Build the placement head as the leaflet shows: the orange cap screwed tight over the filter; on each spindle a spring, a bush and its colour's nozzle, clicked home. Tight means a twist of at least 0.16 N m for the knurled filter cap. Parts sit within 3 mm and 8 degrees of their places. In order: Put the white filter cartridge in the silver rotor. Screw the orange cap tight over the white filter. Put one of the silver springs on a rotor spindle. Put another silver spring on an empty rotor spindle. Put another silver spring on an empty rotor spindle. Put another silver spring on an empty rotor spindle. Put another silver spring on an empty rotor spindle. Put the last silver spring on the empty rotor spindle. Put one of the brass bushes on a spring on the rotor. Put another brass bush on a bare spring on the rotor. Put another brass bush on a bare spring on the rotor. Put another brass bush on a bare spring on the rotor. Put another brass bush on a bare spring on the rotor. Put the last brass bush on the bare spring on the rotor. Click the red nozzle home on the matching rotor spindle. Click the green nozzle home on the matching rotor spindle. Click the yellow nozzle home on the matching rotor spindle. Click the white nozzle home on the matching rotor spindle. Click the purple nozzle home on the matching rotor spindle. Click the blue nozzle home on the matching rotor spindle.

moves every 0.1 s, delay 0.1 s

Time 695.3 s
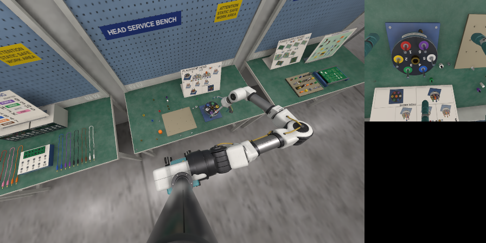C569 R574741373480596518405476521175t500404700i583548700m417548700e632642287

R495533542504517511500
R495529537503513508500
R496519524502508505500
R497510512
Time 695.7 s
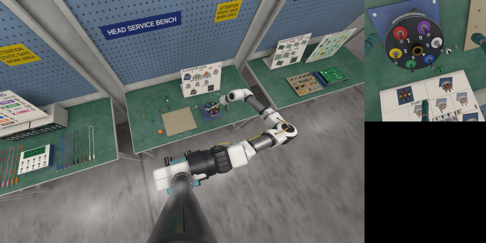C569 R572752387472593525414465537175t500404700i583548700m417548700e631659291

hold
hold
R499498499
hold
hold
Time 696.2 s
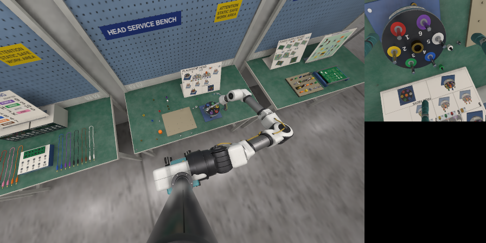C569 R572754389472592526415463538175t500404700i583548700m417548700e630664292

hold
R498497498
R498496498
hold
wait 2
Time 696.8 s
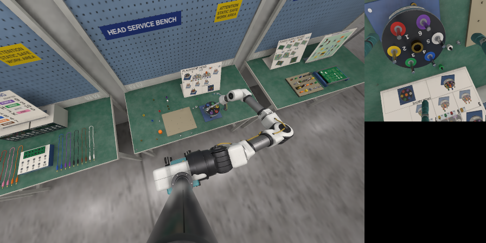C569 R572753389472592526415463538175t500404700i583548700m417548700e630663292

R501496493500502501500
R504494486501504503500
R506498477503506508500
R507505472505508513500
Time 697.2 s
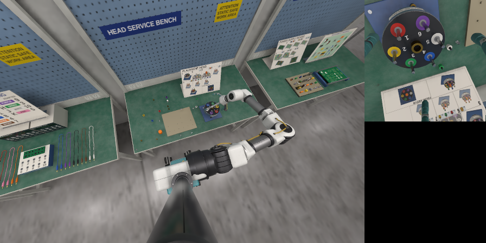C569 R572752386471592527417462540175t500404700i583548700m417548700e632656290

R509509474507509516500
R511510480509509516500
R512509486510508515500
R511509489509506513500
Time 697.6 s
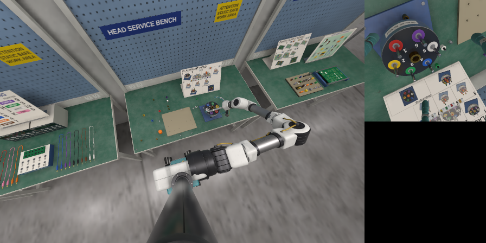C569 R574754379459583536428446543175t500404700i583548700m417548700e633641284

R508508491509505512500
R505507491508504512500
R503507491508504512500e506519479
R503508490508503512500e505518482
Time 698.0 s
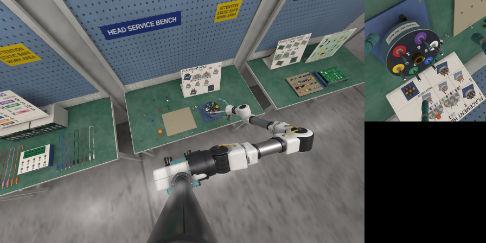C569 R576756378451574545437434541175t500404700i583548700m417548700e635644278

R503508489509503514500e504518484
R503510489511503516500
R504510489512503518500
R504511489513503518500
